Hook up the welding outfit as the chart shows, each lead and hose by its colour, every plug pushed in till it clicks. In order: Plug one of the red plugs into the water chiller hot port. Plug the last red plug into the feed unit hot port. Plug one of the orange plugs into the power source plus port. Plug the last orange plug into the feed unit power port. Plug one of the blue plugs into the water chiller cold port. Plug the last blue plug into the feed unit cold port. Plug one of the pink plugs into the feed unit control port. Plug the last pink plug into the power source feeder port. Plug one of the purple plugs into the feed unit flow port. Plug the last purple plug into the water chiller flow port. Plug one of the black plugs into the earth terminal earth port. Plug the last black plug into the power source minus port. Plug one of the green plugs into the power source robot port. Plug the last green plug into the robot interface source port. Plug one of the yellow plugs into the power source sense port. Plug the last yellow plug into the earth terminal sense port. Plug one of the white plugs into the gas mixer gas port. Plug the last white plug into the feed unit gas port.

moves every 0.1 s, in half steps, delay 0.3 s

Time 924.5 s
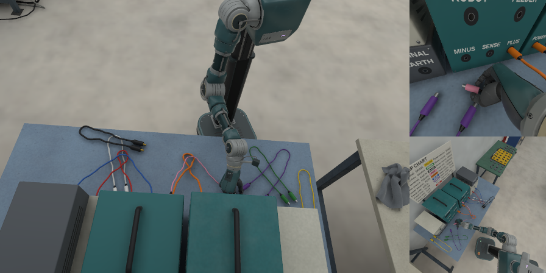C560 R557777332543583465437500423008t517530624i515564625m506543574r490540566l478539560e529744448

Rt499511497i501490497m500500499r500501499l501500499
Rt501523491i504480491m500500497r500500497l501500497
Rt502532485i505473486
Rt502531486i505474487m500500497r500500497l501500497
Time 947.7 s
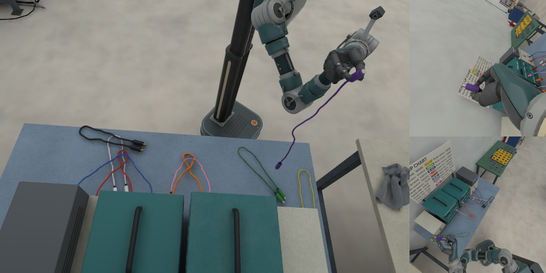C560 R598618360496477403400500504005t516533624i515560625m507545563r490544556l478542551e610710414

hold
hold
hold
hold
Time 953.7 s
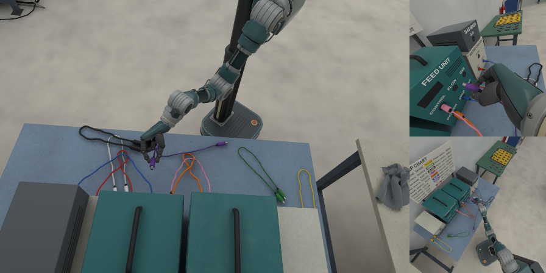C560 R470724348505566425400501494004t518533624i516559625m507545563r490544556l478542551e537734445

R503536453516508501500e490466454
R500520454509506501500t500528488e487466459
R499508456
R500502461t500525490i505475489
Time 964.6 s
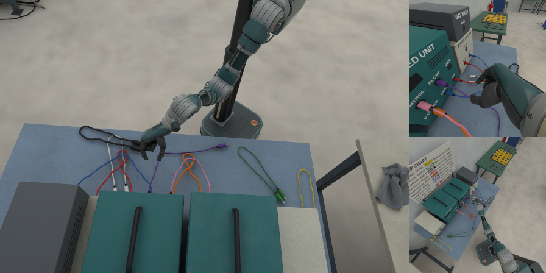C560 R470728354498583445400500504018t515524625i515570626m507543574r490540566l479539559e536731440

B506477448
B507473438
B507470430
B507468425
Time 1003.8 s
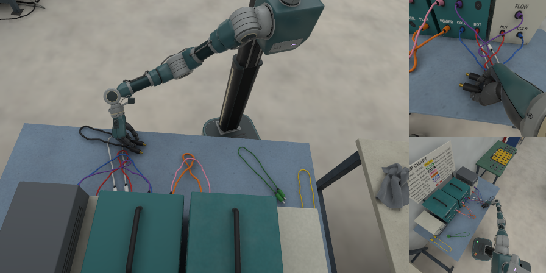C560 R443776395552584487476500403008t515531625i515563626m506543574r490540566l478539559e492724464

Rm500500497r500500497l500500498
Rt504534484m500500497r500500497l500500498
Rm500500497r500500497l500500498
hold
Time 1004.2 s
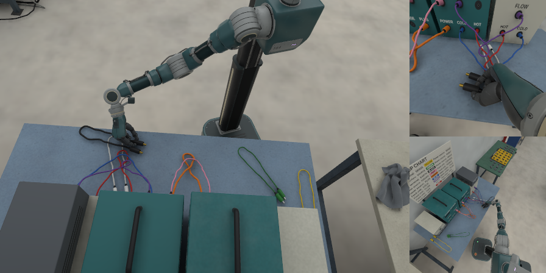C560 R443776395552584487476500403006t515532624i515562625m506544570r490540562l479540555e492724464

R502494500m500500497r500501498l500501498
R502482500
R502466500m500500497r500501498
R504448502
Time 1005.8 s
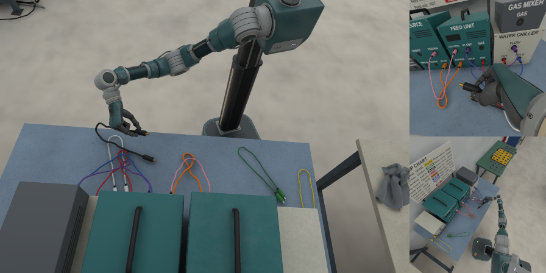C560 R453730383570568479471500404006t515532624i515562625m506545562r490543556l478542551e488720463

R544408499490504474500
R544410499492504476500
R544410497492504476500
R542408497490506476500
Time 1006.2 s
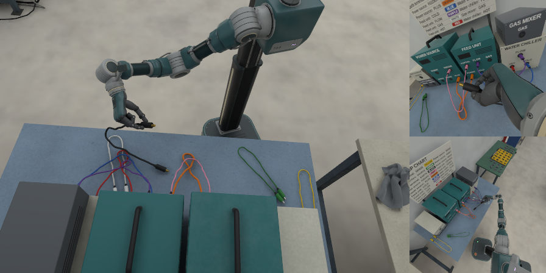C560 R462710381580553472467500406006t515532624i515562625m506545562r490543556l478542551e490722461

R540406495490506476500
R538406490490504476500
R534406488488504476500
R532406486488504476500e492490478
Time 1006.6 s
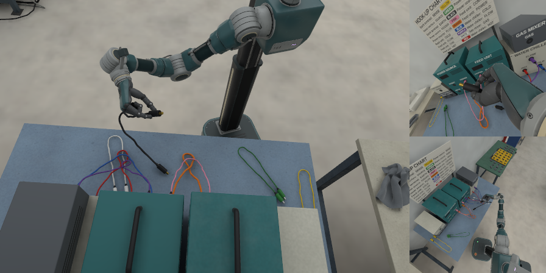C560 R471690380586536465463500407006t515532624i515562625m506545562r490543556l478542551e491723458

R534406486490506476500
R536406486490506476500
R532406488488506476500
R530404488488504476500
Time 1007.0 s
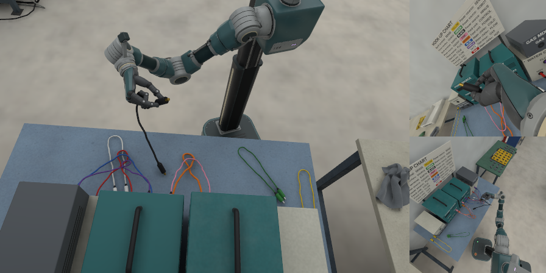C560 R478669377590518460460500408006t515532624i515562625m506545562r490543556l478542551e489721453

R524402490488504478500
R518402494490506480500
R514402498490506480500
R514400500490504482500
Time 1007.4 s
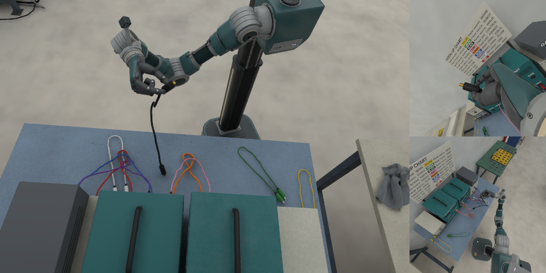C560 R484648373590499456456500410006t515532624i515562625m506545562r490543556l478542551e487717447

R512408500490504484500
R510420500492504486500
R506446500494504490500
R504474502496502494500
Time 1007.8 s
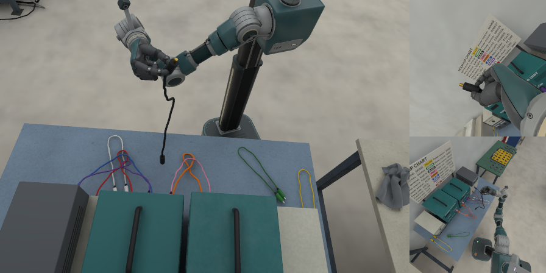C560 R486627372587484454453500412006t515532624i515562625m506545562r490543556l478542551e482709442

hold
hold
hold
hold
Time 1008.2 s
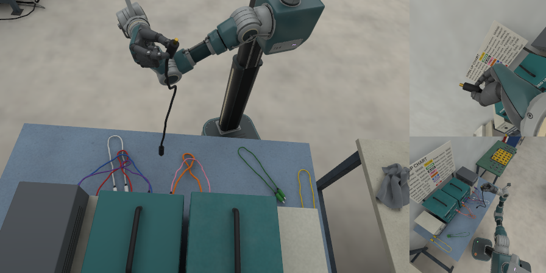C560 R487618372585477453451500413006t515532624i515562625m506545562r490543556l478542551e481706440

hold
R504500504
hold
hold
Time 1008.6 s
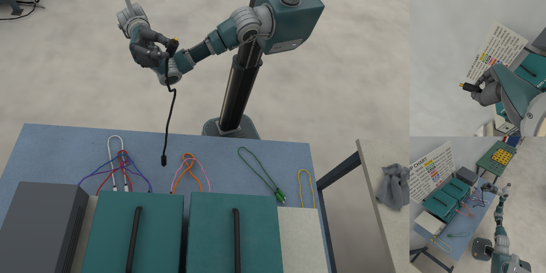C560 R487618372585476453451500413006t515532624i515562625m506545562r490543556l478542551e481706440

hold
hold
hold
hold
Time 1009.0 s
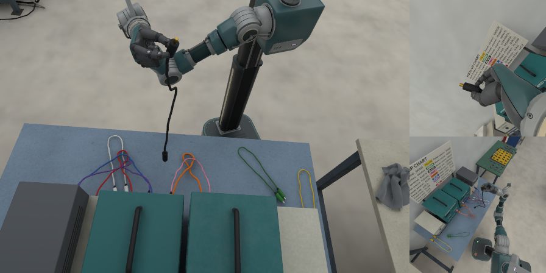C560 R487618372585476453451500413006t515532624i515562625m506545562r490543556l478542551e481706440

hold
hold
hold
hold
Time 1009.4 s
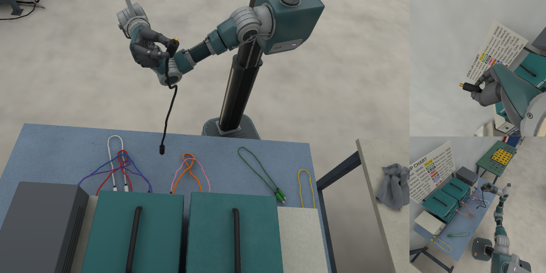C560 R487618372585476453451500413006t515532624i515562625m506545562r490543556l478542551e481706440

hold
hold
hold
hold
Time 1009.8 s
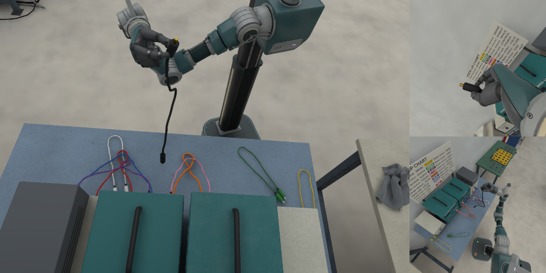C560 R487618372585476453451500413006t515532624i515562625m506545562r490543556l478542551e481706440

hold
hold
hold
hold
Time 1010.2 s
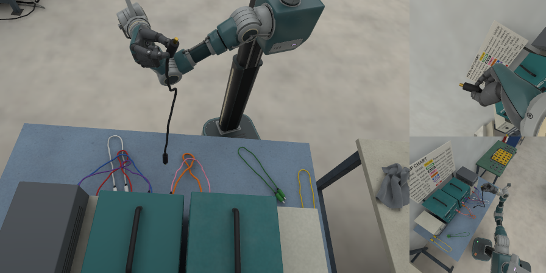C560 R487618372585476453451500413006t515532624i515562625m506545562r490543556l478542551e481706440

hold
hold
hold
hold
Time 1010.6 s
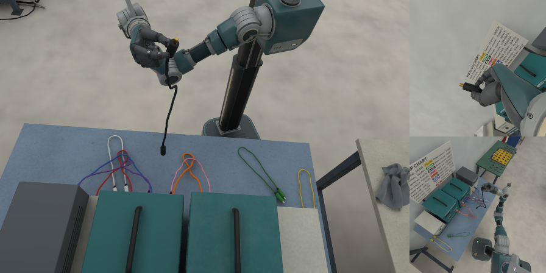C560 R487618372585476453451500413006t515532624i515562625m506545562r490543556l478542551e481706440

hold
hold
hold
hold
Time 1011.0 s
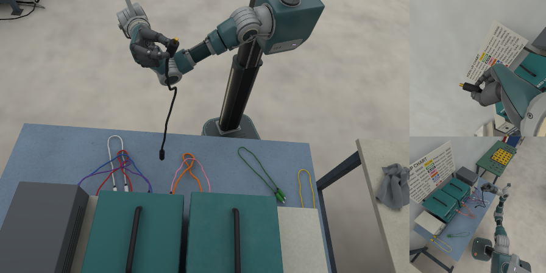C560 R487618372585476453451500413006t515532624i515562625m506545562r490543556l478542551e481706440

hold
hold
hold
hold
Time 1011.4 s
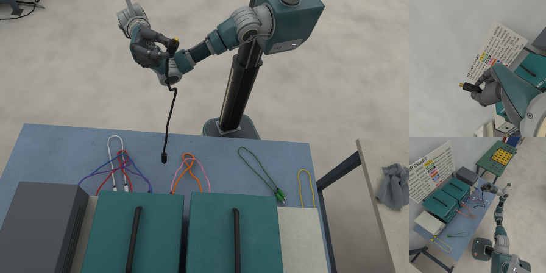C560 R487618372585476453451500413006t515532624i515562625m506545562r490543556l478542551e481706440

hold
hold
hold
hold
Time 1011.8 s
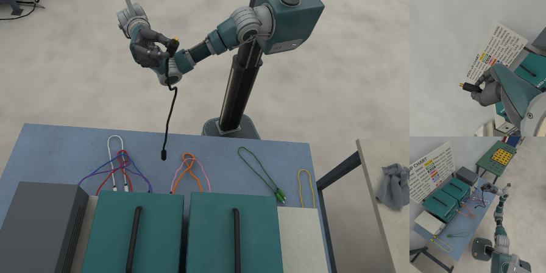C560 R487618372585476453451500413006t515532624i515562625m506545562r490543556l478542551e481706440

hold
R530502496500496502500
R560508491502494502500e502508508
R586512487502490502500
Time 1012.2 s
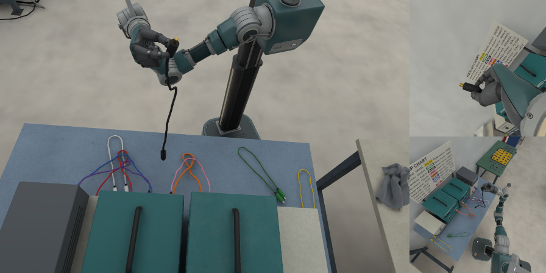C560 R487618372585476453451500413006t515532624i515562625m506545562r490543556l478542551e481706440

R598514483502488504500
R604514481500486504500
R604518483502486504500
R598526485502486504500
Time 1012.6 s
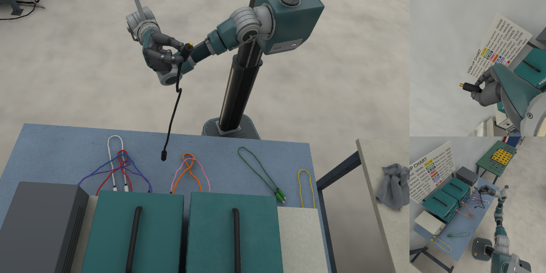C560 R500620370588478457456500410006t515532624i515562625m506545562r490543556l478542551e482708441

R586536485502486508500
R566556487504486512500
R548576487506484516500e514526518
R538588486506482518500e516530522
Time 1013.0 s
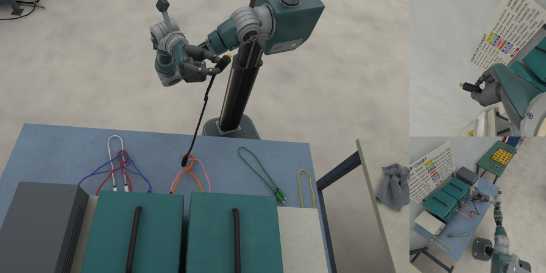C560 R519624367592481465464500407006t515532624i515562625m506545562r490543556l478542551e482709441

R538592486504484520500
R548588485504484522500
R558584481504484522500
R564580477504486522500
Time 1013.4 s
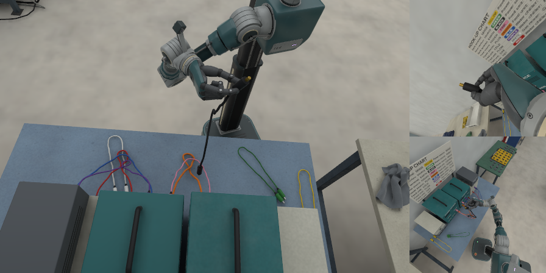C560 R532642363597493477477500403006t515532624i515562625m506545562r490543556l478542551e486716445

R568578475504486522500
R568576477502486522500
R566576477502488522500
R564572479502492520500
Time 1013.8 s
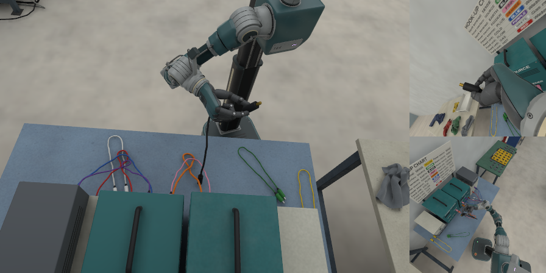C560 R544660359599509488488500401006t515532624i515562625m506545562r490543556l478542551e487717445

R560568481502496520500
R552558487500508516500
R544548493500520514500
R536540498502530512500
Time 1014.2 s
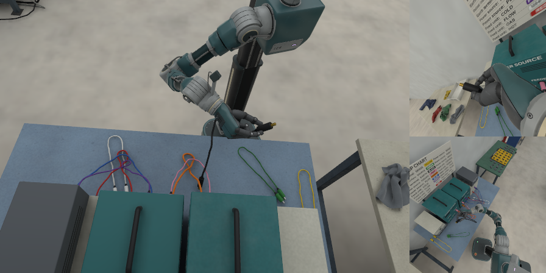C560 R558677354597523496496500400006t516532624i515562625m506545562r490543556l478542551e486715442

R532534500502536512500
R530532500502538512500
R530530498502538510500
R530532496504538510500
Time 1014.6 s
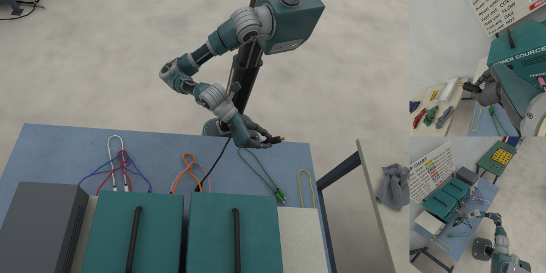C560 R565687351594532485484500401006t516532624i515562625m506545562r490543556l478542551e487716442

R530532496504538510500
R530532496504538510500
R530532498504536510500
R532532498506536510500
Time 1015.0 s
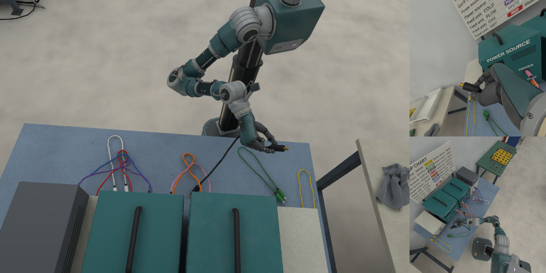C560 R572695350582540459455501411006t516532624i515562625m506545562r490543556l478542551e499727439

R532532496508538508500
R532532496508538508500
R532532496508538508500
R532532496508538506500
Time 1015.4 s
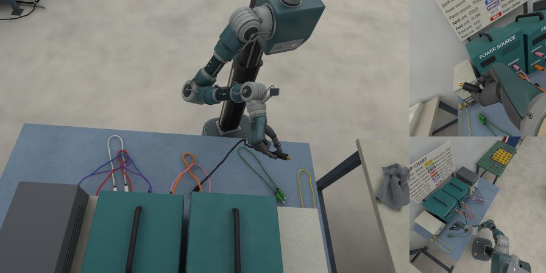C560 R577702348568546443436500424006t516532624i515562625m506545562r490543556l478542551e512735435

R532534494508536506500
R530538494510536506500e572508481
R526546494512534506500
R520562490516532508500
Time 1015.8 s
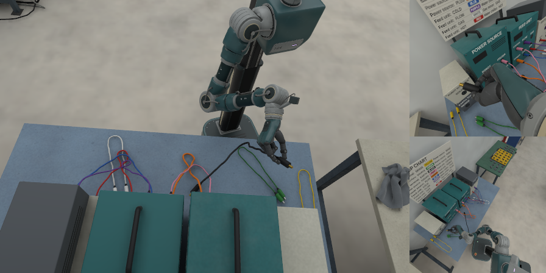C560 R584710346545553428415501447006t515532624i515562625m506545562r490543556l478542551e536741429

R514580488520530508500
R508592486524530506500e544502501
R506600484526528506500e540498499
R504602482526526504500e542496497
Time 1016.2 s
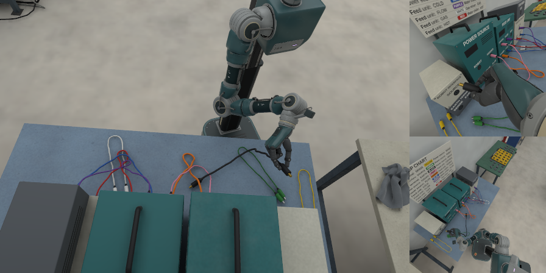C560 R587720344527561425406500467006t515532624i515562625m506545562r490543556l478542551e546742427

R504602484526526502500e546496495
R504596482526526502500e546492489
R504590480522524500500e544488483
R502572474516518500500
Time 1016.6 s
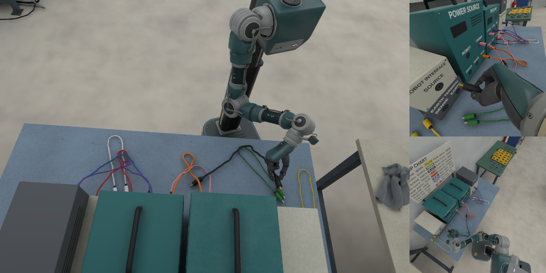C560 R588741341509574434401500487006t515532624i515562625m506545562r490543556l478542551e555742427

R500552468512510500500
R498532462
R499522460502502498500
R500516464
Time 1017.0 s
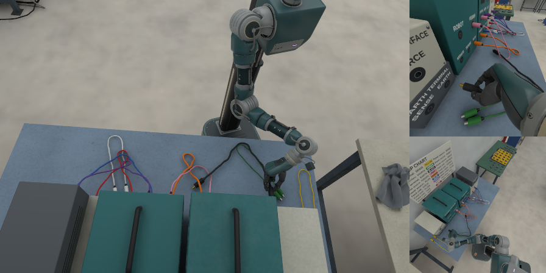C560 R588761336498584446400500503006t515532624i515562625m506545562r490543556l478542551e564740424

R500510472
R500504486
hold
R500498502
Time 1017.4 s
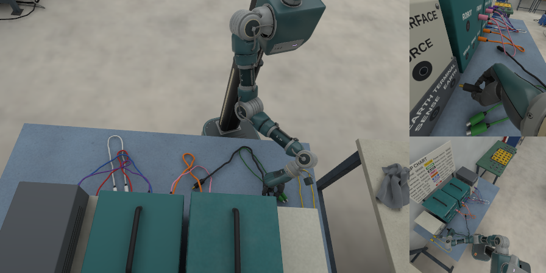C560 R588768327497586448400500506006t514532624i515562625m506545562r490543556l478542551e568736418

hold
hold
hold
hold
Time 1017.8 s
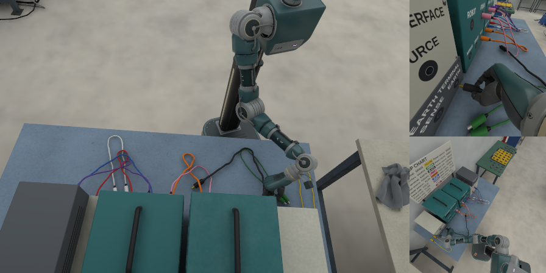C560 R588768326497586448400500506006t514532624i515562625m506545562r490543556l478542551e568735417

R500498502
hold
hold
hold
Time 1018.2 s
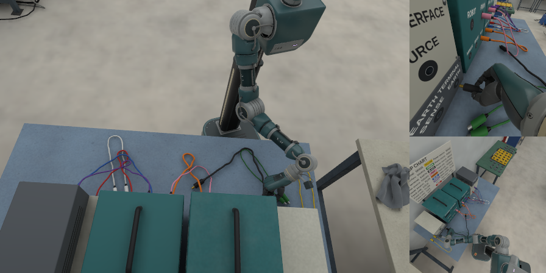C560 R588768326497586448400500506006t514532624i515562625m506545562r490543556l478542551e568735417

hold
Rt507534484
hold
hold
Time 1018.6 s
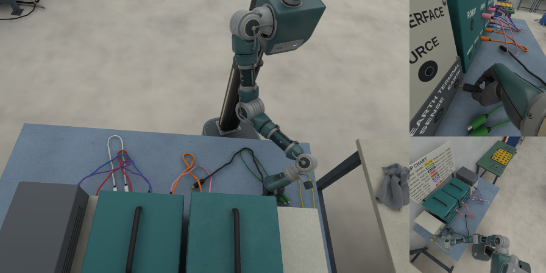C560 R588768325497586448400500506006t514532624i515562625m506545562r490543556l478542551e568735417

hold
hold
R500498502496502500500
R500500502494506502500
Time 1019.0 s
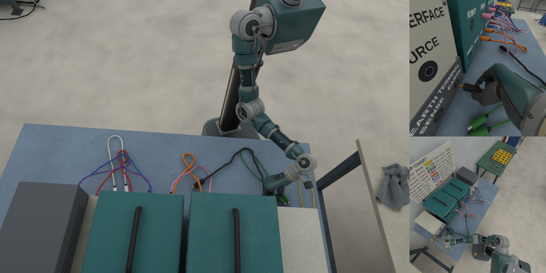C560 R588768326497586448400500506006t514532624i515562625m506545562r490543556l478542551e568735417

R500502500494506502500
R502502496494506500500
R500500494
R500498496
R500498498
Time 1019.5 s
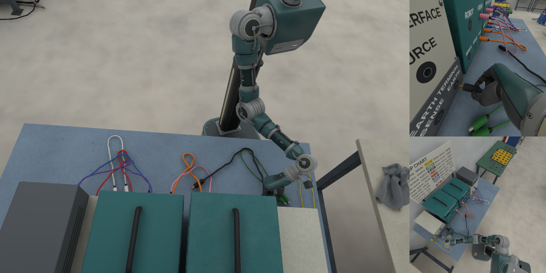C560 R587769325495584445400500509006t514532624i515562625m506545562r490543556l478542551e569735417

hold
hold
Rt508534484i507468484
hold
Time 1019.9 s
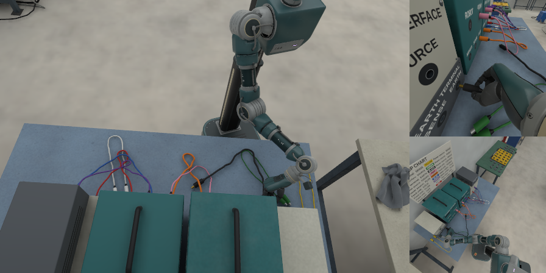C560 R587769324495583444400500510006t514532624i515562625m506545562r490543556l478542551e569735417

hold
hold
hold
hold
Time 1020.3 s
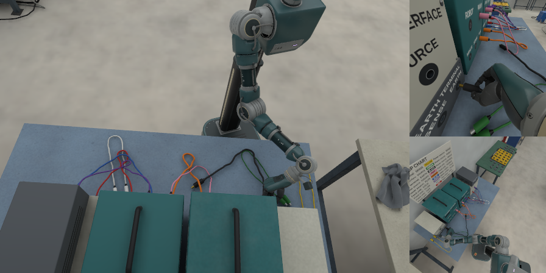C560 R587769324495583444400500510006t516532624i515562625m506545562r490543556l478542551e569735417

hold
hold
hold
hold
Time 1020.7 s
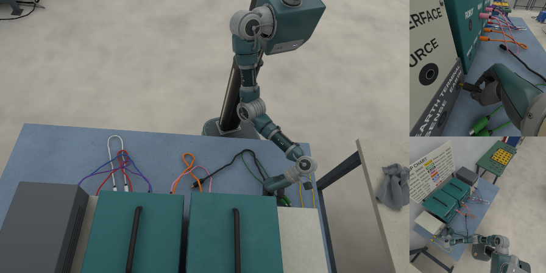C560 R587769324495583444400500510006t517532624i515562625m506545562r490543556l478542551e569735417

hold
Rt504534484
hold
hold
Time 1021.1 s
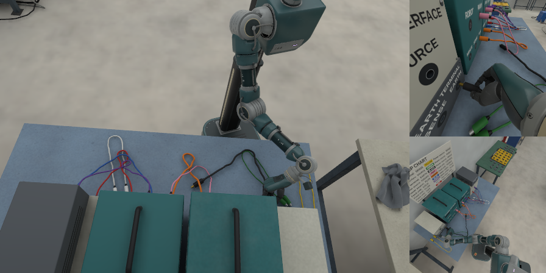C560 R587769324495583444400500510006t517532624i515562625m506545562r490543556l478542551e569735417

hold
hold
hold
hold
hold
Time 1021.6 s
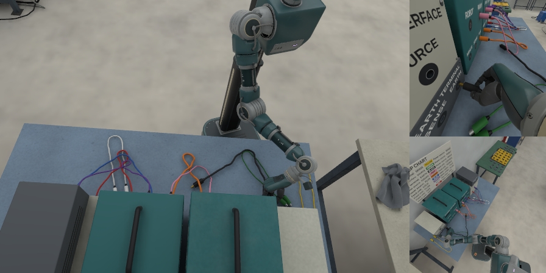C560 R587769324495583444400500510006t517532624i515562625m506545562r490543556l478542551e569735417

Rt503534484i507467484
hold
hold
hold
hold
